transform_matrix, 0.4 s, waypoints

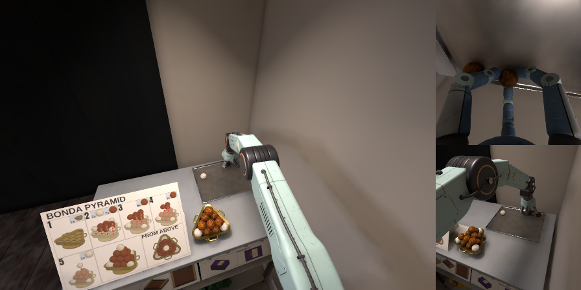R 715 -244 28, 32 -11 -94, 49 87 7, 32, tips 0 -24 146, 21 12 147, -21 12 146. Base. Camera 49 170 739, 72 -37 -59, -46 -89 0
matrix: -0.809 0.492 0.323 0.715 0.485 0.868 -0.106 -0.244 -0.332 0.071 -0.940 0.028; gripper: 0.032; thumb: 0.000 -0.024 0.146; index: 0.021 0.012 0.147; middle: -0.021 0.012 0.146
base: 0.000 0.000 0.000

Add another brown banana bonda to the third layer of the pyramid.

matrix: -0.809 0.492 0.322 0.707 0.485 0.868 -0.106 -0.241 -0.332 0.071 -0.941 0.046; gripper: 0.016; thumb: 0.000 -0.019 0.145; index: 0.016 0.009 0.145; middle: -0.017 0.010 0.144
